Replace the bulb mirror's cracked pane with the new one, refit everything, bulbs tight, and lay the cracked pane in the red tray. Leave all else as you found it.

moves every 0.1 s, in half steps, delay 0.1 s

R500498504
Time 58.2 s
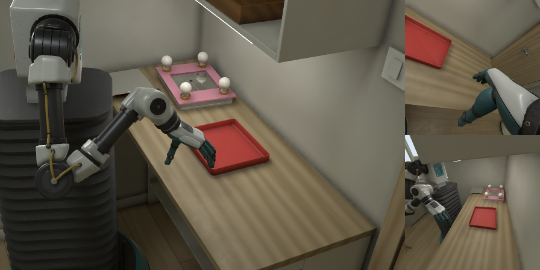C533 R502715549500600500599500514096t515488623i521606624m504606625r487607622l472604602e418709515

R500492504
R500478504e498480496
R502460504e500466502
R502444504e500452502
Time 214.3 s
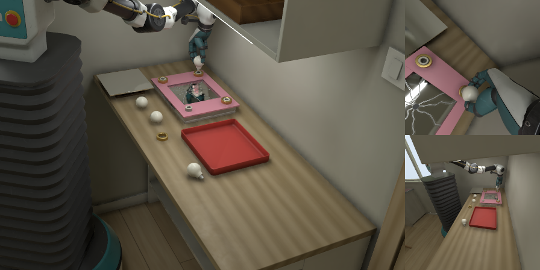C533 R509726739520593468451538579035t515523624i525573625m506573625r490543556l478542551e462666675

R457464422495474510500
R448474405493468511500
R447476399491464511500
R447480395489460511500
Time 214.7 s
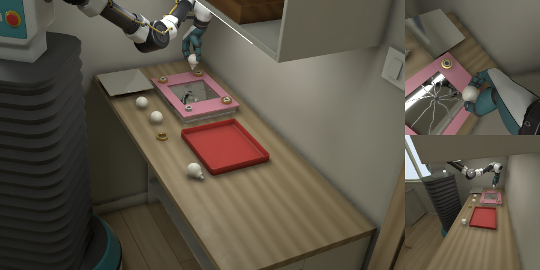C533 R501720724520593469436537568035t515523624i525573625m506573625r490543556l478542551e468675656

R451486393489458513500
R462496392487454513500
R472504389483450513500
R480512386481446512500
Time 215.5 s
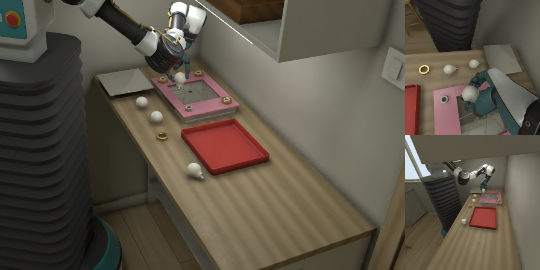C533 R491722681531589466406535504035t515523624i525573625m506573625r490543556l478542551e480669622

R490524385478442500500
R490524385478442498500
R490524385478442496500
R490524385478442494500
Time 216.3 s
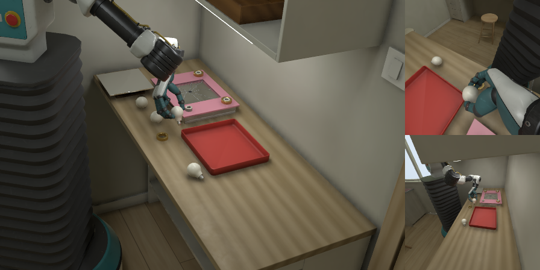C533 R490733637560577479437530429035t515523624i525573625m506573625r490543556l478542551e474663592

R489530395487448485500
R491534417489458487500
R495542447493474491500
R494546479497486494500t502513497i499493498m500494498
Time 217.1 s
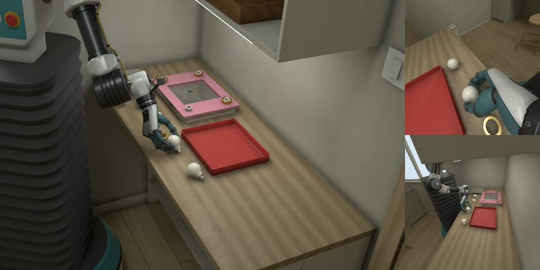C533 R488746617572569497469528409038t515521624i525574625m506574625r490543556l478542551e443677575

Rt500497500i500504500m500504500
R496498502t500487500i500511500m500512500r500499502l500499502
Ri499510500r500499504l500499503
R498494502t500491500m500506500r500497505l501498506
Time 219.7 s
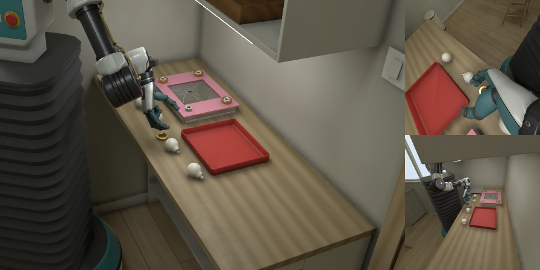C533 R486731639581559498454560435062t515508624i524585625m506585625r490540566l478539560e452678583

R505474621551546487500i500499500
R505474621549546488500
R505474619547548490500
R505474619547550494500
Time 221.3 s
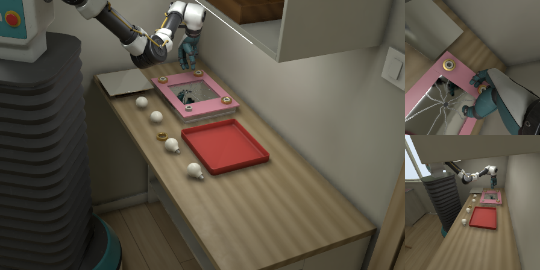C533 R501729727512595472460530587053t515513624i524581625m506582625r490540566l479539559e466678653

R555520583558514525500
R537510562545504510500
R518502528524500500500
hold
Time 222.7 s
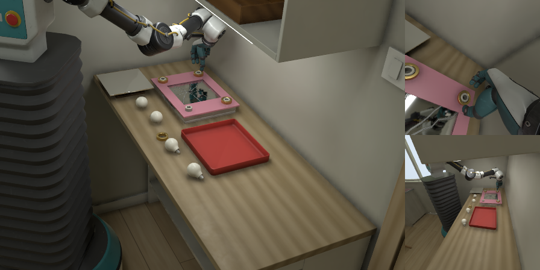C533 R509733740500600500464500593055t515512624i524582625m506582625r490540566l479539560e469672659

R498542496
R498538498
R498522498
R496506498
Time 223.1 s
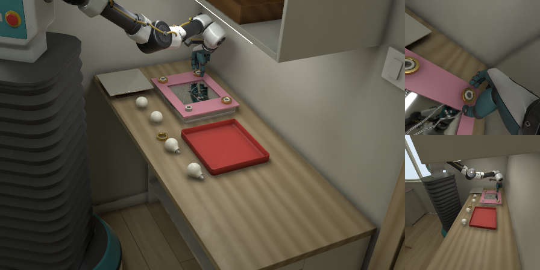C533 R509741740500600500464500593055t515512624i524582625m506582625r490540566l479539560e467671663

hold
Rt500506500i500494500m500494500
Rt500512500i500488500m500488500
Ri500488500
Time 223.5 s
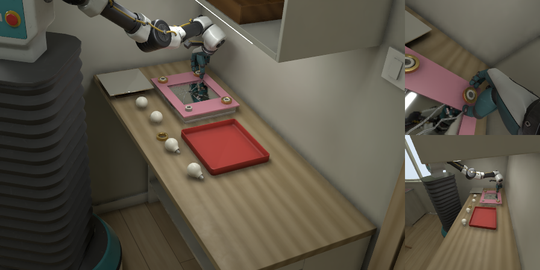C533 R509741740500600500464500593045t515517624i524577625m506577625r490540566l479539560e467671663

Rt500510500i500489500m500489500
Rt500502500i499500500m500500499
Rt500509498i499499499m500497498r500501498l500500498
Rt501516496i499496498m500495497r500500497l500500497
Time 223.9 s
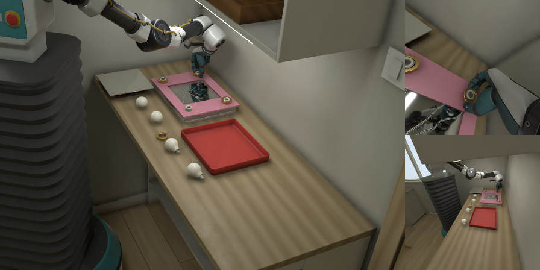C533 R509741740500600500464500593036t515520625i523572625m506572625r490540565l479539559e467671663

Rm500493498l501500497
Rt501516497i499491499m500490498r500500497l501500497
R496486500r500500497
R498472500l500500497
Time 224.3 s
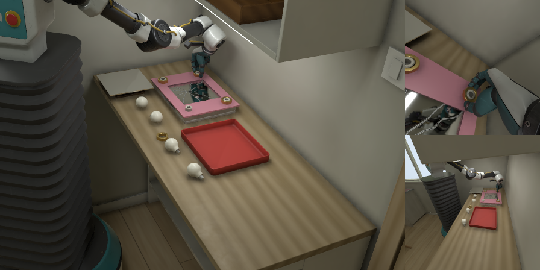C533 R509741740500600500464500593034t515522624i524571625m506572625r490540562l479539556e467671663

R498454498t501514497i499493499m500492498r500500497
R498448496t500511498i500495499m500494499l500500498
R496460498r500501497l500501498
Rm500494498
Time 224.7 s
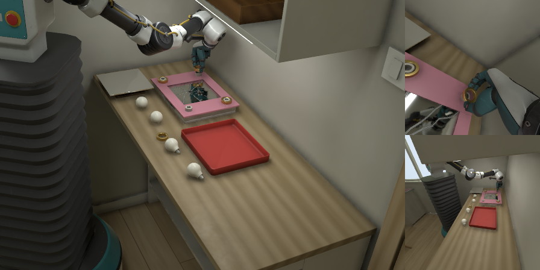C533 R509733740500600500464500593035t515522624i524571626m506572626r490540559l479539553e469672658

hold
Rr499501499l500501499
R496496498
hold
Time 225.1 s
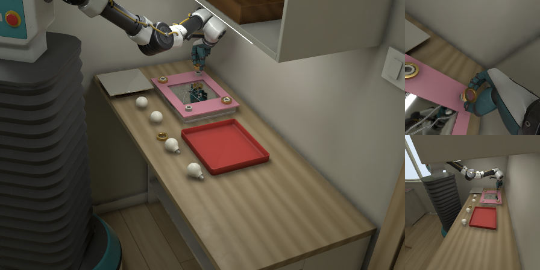C533 R509733740500600500464500593035t515521624i524571626m506572625r490541557l478541552e469672658

Rr500501499l500501499
R479496510
R449498536
R419510555
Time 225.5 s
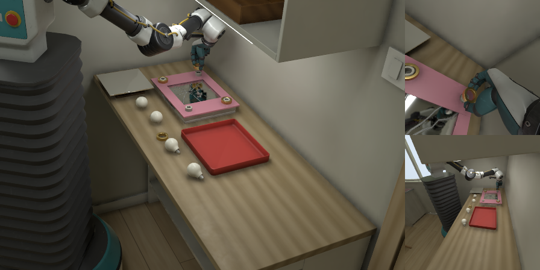C533 R506733742500600500464500593035t515521624i524571626m506572625r490542556l478541551e467674659

R410524562
R410536560
R414540559
R425542549
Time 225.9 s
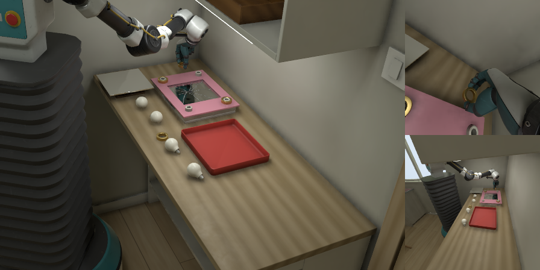C533 R489740754500600500464500593035t515521624i524571626m506572625r490542556l478541551e456678668

R440544537
R462544523t501512497r500501500
R483542509
R494532501t501506499i499498499m500497499
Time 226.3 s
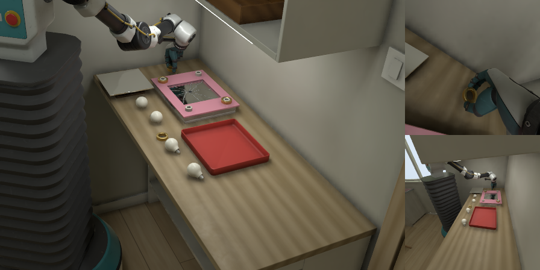C533 R481749760500600499464500593035t515522624i524571626m506572625r490543556l478541551e449676675

R498516498t500500501i500499500m500499500r500499500
Rt500498500i500502500m500502500
Rt499496500i500505500m500505500
Rt499493500i500508500m500508500r500499502l500499501
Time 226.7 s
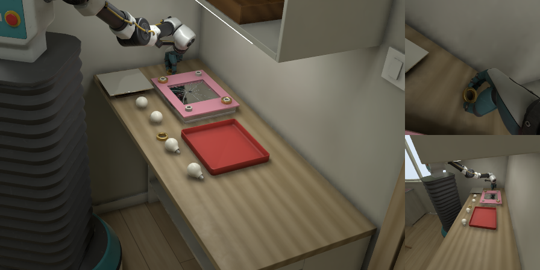C533 R481751760500600500464500593038t516519624i524572625m506573625r490542556l478541551e449675677

Rt499493500i500509500m500508500l501498505
Ri500507500m500507500r500499506l500499504
Rt500496500i500505500r500499504l500499503
Rl500501503
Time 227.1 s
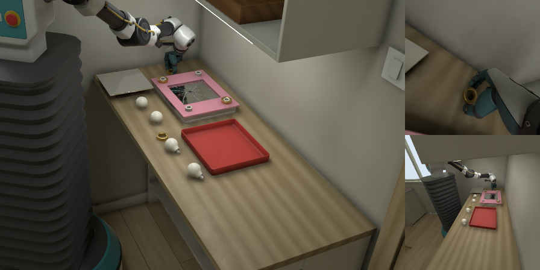C533 R481751760500600500464500593052t515514624i524580625m506581625r490540561l478540555e449675677

R496498496500500500500r500500502l500500503
Rt500503500i499500500r500500504l501499504
Rt501509499i499496500m500497500r500500503l501499502
Rt501516498i499492499m500493499r500501499l501500498
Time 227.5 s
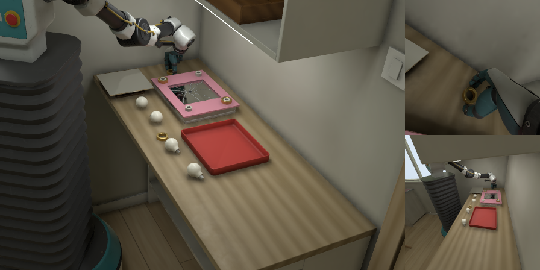C533 R481751760500600500464500593052t515515624i523581625m506582625r490540565l479539559e449675677

R498496496t501518497i500491499m500491499r500500497
R498478496t501509498i500493499
R499458494t500504500i500496500m500497500r500500498
R494442479t500501500i500499500m500499500r500500501l500500501
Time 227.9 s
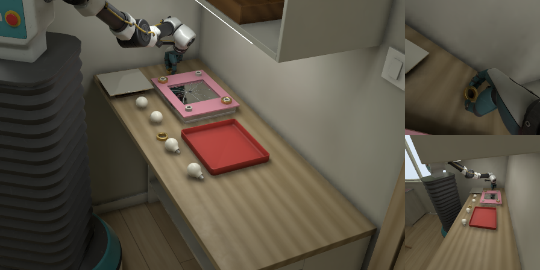C533 R481748760500600500464500593036t516525623i523575625m506576625r490540562l479540556e450677674

R490438459t500499500i500502500m500501500
R486448430t500497500i500504500m500504500
R482460410t500501500i499500500m500500499
R478470394t500499500i500501500m500501500
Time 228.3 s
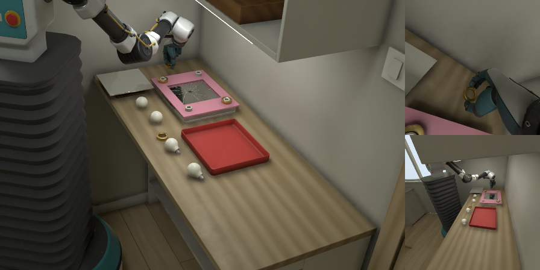C533 R479739748500600500464500593040t515523623i523578625m506579625r490540563l479540557e453686656

R478470390t500495500r500500502l500500501
R476470385t500490501i501504501m500504501l500500502
R476468385t500490501
R480476416i500503500r500500502
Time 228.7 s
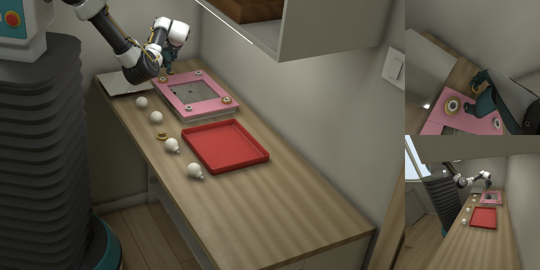C533 R475734727501600500464500593050t515515624i524580626m506581625r491540565l479540559e463686628

R488486457
Rl500499501
Rt500499500
hold
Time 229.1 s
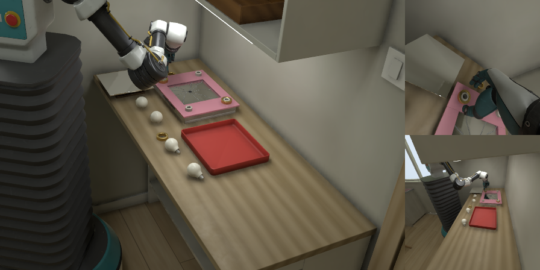C533 R473732721500600500464500593054t515512624i523582625m506582625r491540566l478539560e466683622

hold
hold
R500498502
hold
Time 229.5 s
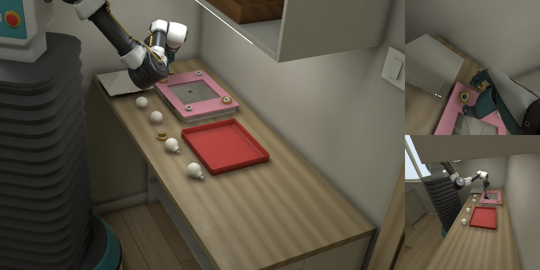C533 R474732721500600500464500593054t515512624i523582625m506582625r491540566l478539560e466683622

hold
hold
R498514500
R496532500
R496544500
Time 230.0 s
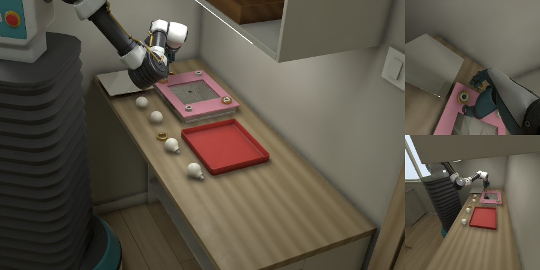C533 R474734722500600500464500593055t515512624i523582625m506582625r491540566l478539560e464684623

R496540500
R498526500
hold
hold
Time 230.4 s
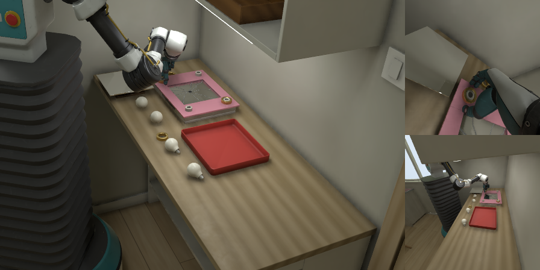C533 R473741722500600500464500593054t515512624i523582625m506582625r491540566l478539560e461687624

Rt500506500i500494500m500494500
Rt500512500i500488500m500488500
Rt500512500i500488500m500488500
Rt500511500i500489500m500489500
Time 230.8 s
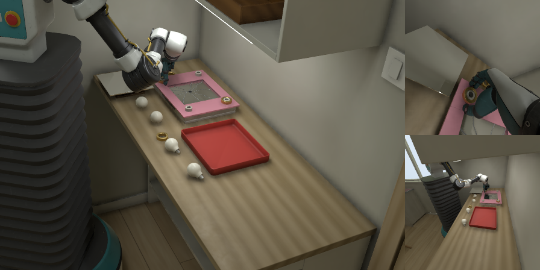C533 R473741722500600500464500593040t515519625i524574625m506574625r491540566l478539560e461687624

Rt500504499i500499500m500499499r500500499l501500499
Rt501511497i499498499m500497498r500500497l501501498
R498496500t501517495i499496498m500495497l501500497
R498486500t501516496i499494498r500500497l501500497
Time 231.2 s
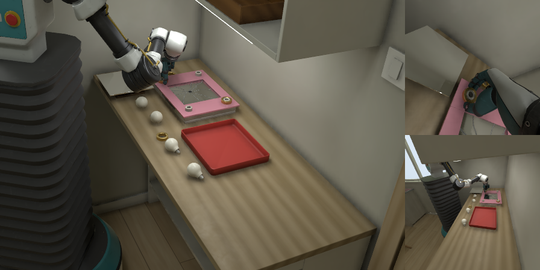C533 R473741722500600500464500593035t515522624i523572625m506572625r491540564l479539558e461687624

R498472500t501516496i499490498m500490497r500500497l500500497
R498458500t501515497
R498450502r499500497l500500498
R498462500r499500497l500501498
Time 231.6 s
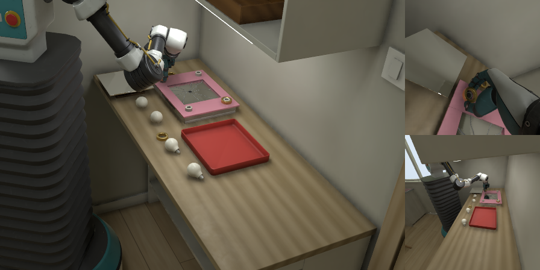C533 R473736722500600500464500593034t515522624i523571625m507572625r491540561l479539555e465684623

hold
Ri499493499r500501497l500501498
hold
hold
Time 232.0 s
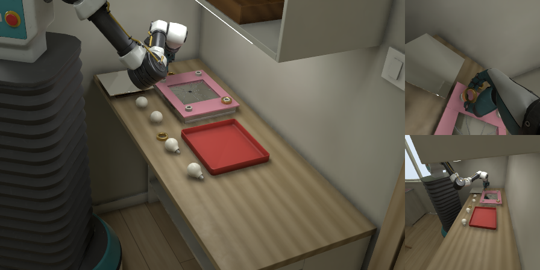C533 R473733721500600500464500593034t515522624i523571625m507571625r490540558l478540553e466683622

R487510535t501517496i499492498r500501499l500501499
R474524570
R461532595
R461532595m499492498r500502499l500501499
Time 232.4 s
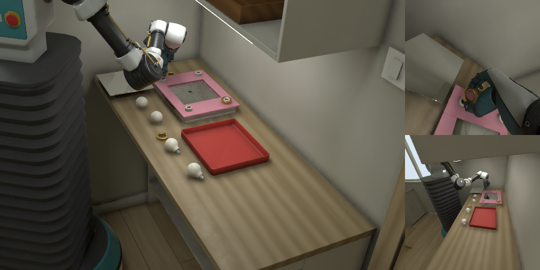C533 R471736729499600500464500593034t515522624i523571625m507571625r490541557l478541552e455690635

R464532591
R466532583
R474534562
R482536541
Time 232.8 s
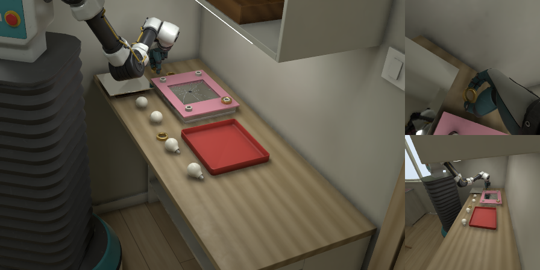C533 R464743747499600500464500593034t515522624i523571625m506571625r490543556l478542551e443692653

R490538517
R495536506t501513497i500494499m500494498
R498522498t500504500i500498500m500498500
R498506498t500499500i500501500m500501500
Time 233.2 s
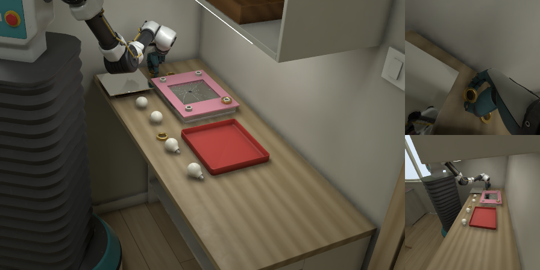C533 R462751751500600500464500593035t515522624i524571625m506572625r490543556l478542551e441691657

Rt500497500i500503500m500503500
Rt500495500i500505500m500505500
Rt500494500i500506500m500506500r500498504l501498503
Rt500496500r500499504l501497505
